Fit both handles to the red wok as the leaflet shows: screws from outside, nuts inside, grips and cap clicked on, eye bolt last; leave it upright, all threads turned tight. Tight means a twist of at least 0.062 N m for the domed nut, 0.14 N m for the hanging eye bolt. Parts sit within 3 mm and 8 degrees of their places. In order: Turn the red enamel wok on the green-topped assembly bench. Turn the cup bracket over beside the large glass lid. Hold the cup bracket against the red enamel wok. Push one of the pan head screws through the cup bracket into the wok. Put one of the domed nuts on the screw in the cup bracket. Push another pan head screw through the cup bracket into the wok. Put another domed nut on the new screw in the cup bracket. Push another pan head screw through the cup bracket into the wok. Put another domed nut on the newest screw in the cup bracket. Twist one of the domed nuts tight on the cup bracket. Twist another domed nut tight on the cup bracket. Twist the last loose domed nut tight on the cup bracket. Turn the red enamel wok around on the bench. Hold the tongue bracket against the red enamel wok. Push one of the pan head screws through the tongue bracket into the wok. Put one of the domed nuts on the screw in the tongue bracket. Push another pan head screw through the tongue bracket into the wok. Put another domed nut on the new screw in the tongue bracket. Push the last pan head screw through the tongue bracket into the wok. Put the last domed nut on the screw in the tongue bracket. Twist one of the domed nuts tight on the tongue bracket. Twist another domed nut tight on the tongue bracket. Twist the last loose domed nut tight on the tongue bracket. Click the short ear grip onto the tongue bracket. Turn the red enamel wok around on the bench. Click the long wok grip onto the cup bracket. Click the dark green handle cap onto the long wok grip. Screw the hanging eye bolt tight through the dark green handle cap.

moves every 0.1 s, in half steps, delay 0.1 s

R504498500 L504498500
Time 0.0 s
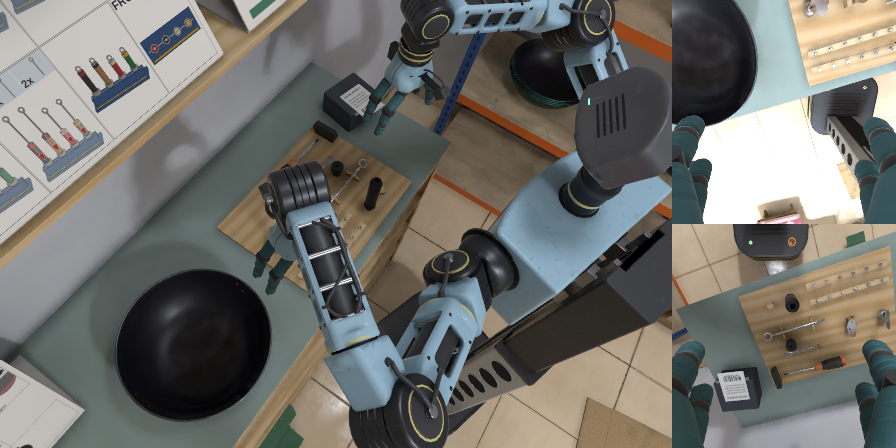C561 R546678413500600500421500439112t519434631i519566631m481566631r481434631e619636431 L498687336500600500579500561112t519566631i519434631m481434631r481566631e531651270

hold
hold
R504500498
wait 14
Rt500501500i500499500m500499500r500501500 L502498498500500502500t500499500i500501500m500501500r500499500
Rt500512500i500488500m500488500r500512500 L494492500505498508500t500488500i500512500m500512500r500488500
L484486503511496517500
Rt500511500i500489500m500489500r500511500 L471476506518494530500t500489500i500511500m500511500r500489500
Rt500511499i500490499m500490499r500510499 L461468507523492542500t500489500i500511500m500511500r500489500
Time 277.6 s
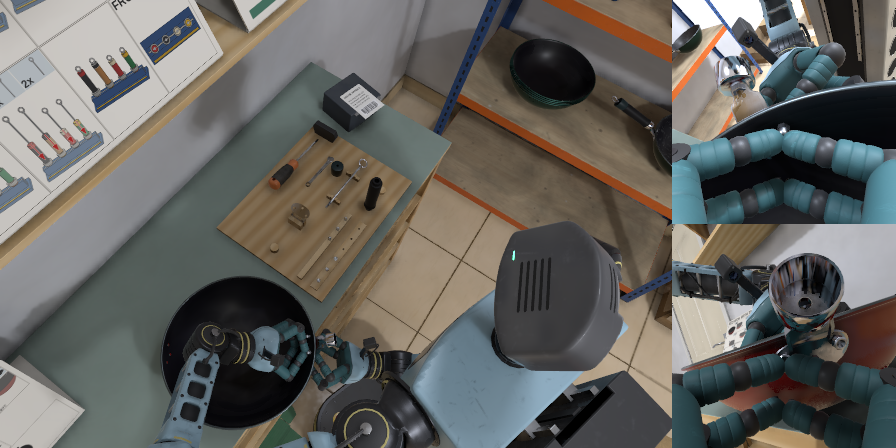C561 R505754309405469502492531595000t519493609i519508609m481506610r481493614e628741305 L505755313584553510483543411000t519506608i519492610m481495608r481505608e461687241

L506496502530512504500i500517484m500514488r500487488
L506496504538514505500i500518483r500486488
L506496504534512503500t500490492i500518482m500514487r500486487
L506498502522508502500
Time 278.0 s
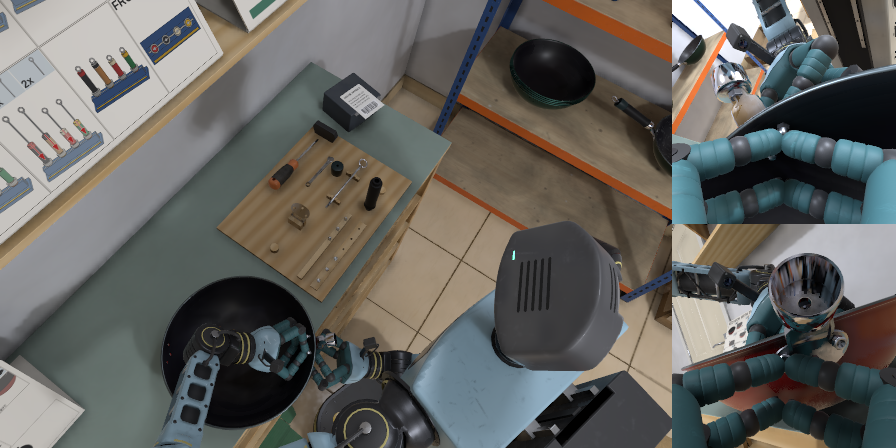C561 R505754309405469502492531595000t519493609i519508609m481506610r481493614e628741305 L505754314584553513477556420000t519506608i519492610m481495608r481505608e462687240

Lt500489492i500519480m500515485r500485486
hold
Li500520479m500516485r500484485
hold
L506500500502500500500t500488491i500521477m500517483r500483484
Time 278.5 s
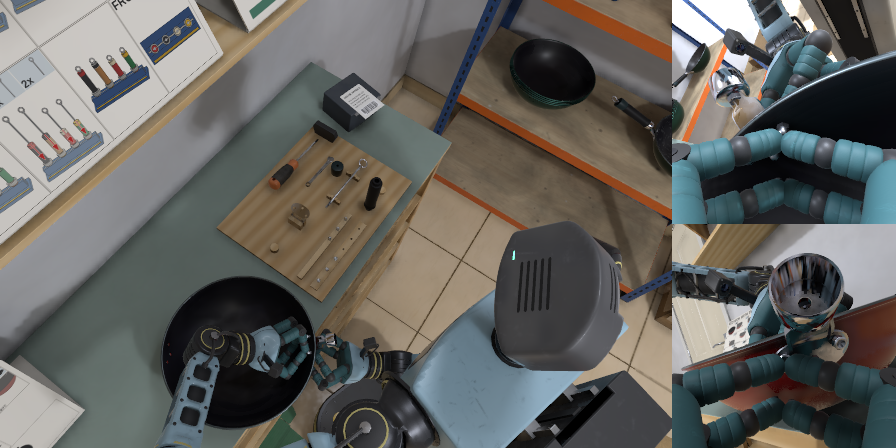C561 R505754309405469502492531595000t519493609i519508609m481506610r481493614e628741305 L505754314584552514475561425000t519505608i519492610m481495608r481505608e462687240

L506498500512504501500
L506496502524508504500i500522476m500518482r500483483
L508496503534512505500
L506496502538514505500t500489491i500520479m500518481r500482482
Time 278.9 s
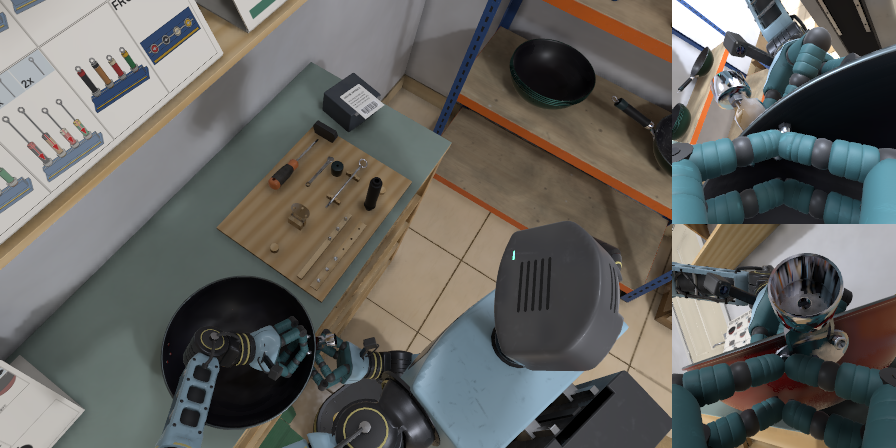C561 R505754309405469502492531595000t519493609i519508609m481506610r481493614e628741305 L505753314584552516473566430000t519503606i519494609m481495608r481505608e462687239

L504498500528510502500
Rr500502501 Lt500491493i500518482m500517484r500484484
Rt500503498 Li500518483m500516485r500484485
Lm500516484
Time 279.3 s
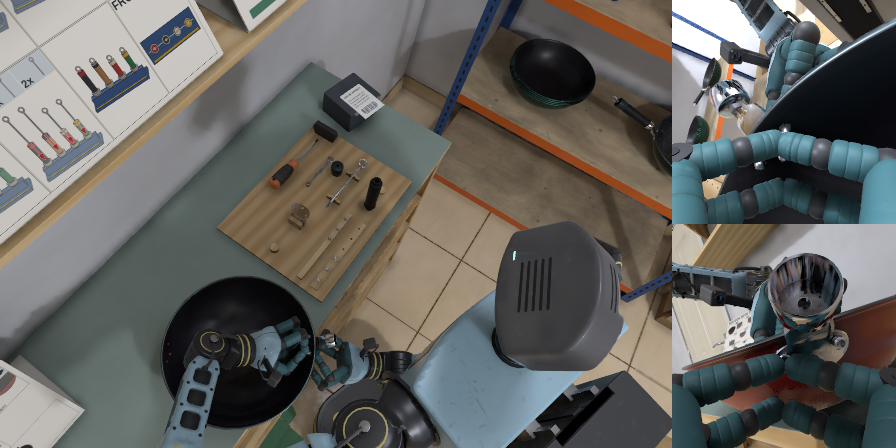C561 R505754309405469502492531595000t519493609i519508609m481506610r481493615e627741305 L505753315584550519468575442000t519503606i519494609m481495608r481505608e462687238

Rm500497498r500502500 Li500519482m500517484r500484484
Rr500502500 Lt500491492i500519481m500517483r500483483
Rr500502501 Lt500492493i500517483m500515485r500485485
Lt500499498i500508491m500507493r500494493
Lt500508502i500497498m500495499r500505500
Lt500511503i500492500m500491501r500509501
Rm500497499r500502501 Lr500508502
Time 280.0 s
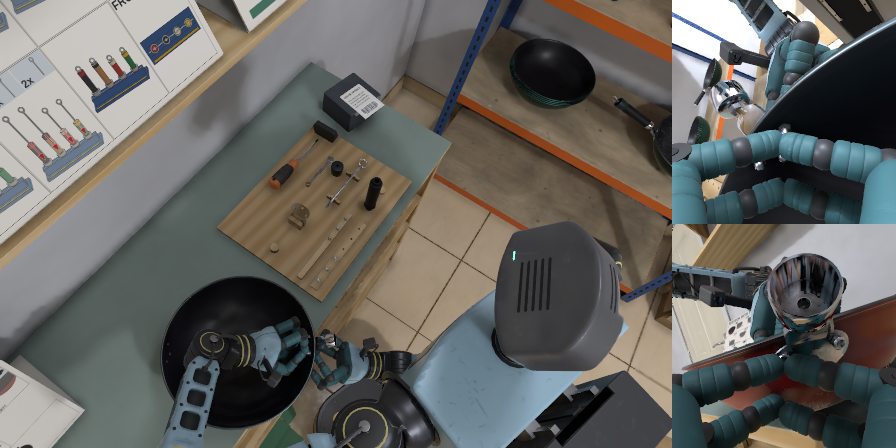C561 R505754309405469502492531595000t519493609i519508609m481504609r481493617e627741305 L505753315584550519468575443000t519505605i519493608m481494608r481506607e462687238

Ri500496498
hold
Ri500496497r500501500
hold
R500498500500500502500
L500500498480490498500
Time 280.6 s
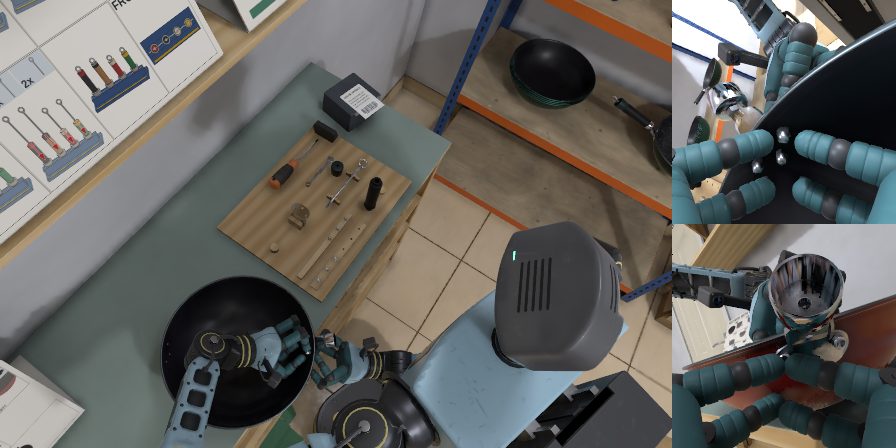C561 R505754309405469502492531595000t519493609i519508609m481504610r481494618e628741305 L505753315584550519468575442012t519514609i519486609m481486609r481514609e462687238

L495504494442474493500
L493506487408458491500
L495508484387450489500
L500508480380446494500
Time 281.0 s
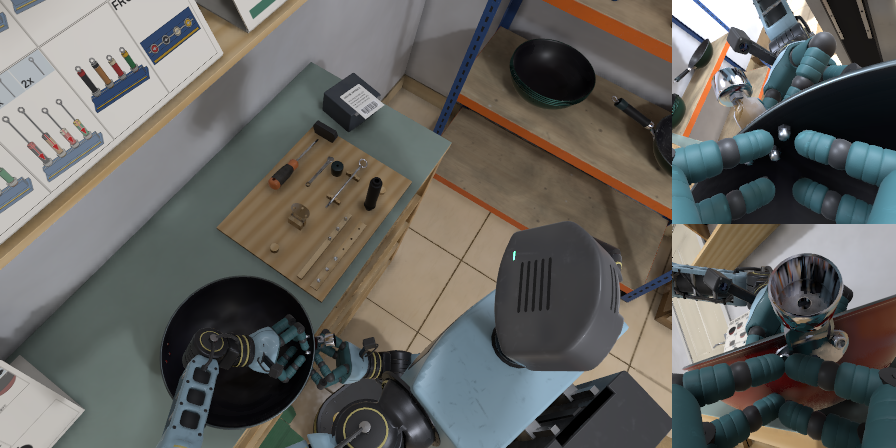C561 R505754309405468502492531595000t519493609i519508609m481504610r481494618e627741305 L504754313584552515481554418012t519514609i519486609m481486609r481514609e462687239

L504504480376446498500
L503502482395456504500
R502498500 L503500488432472502500
hold
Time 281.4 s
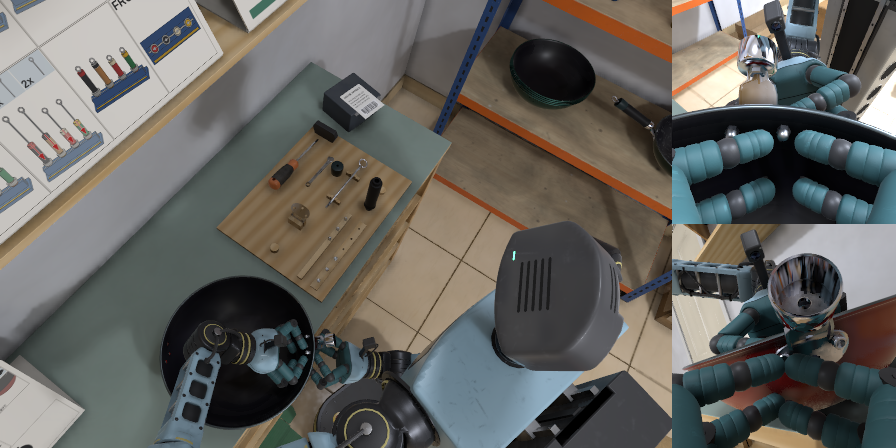C561 R505754309405468502492531595000t519493609i519508609m481504610r481494618e627741305 L504755310582557503508494400012t519514609i519486609m481486609r481514609e461687241

hold
hold
hold
L502500502498502500500t500495500i500505500m500505500r500495500
L502500502496506500500
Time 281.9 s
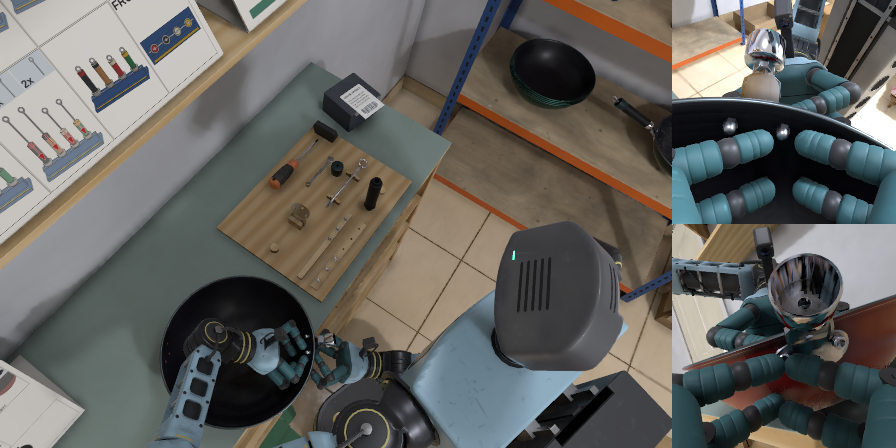C561 R505754309405468502492531595000t519493609i519508609m481504610r481494618e627741305 L504755309582557501511486402012t519514609i519486609m481486609r481514609e461687242

Li500505500m500505500r500495500
Lt500495500i500505500m500505500r500495500
Lt500495500i500505500m500505500r500495500
Li500505500
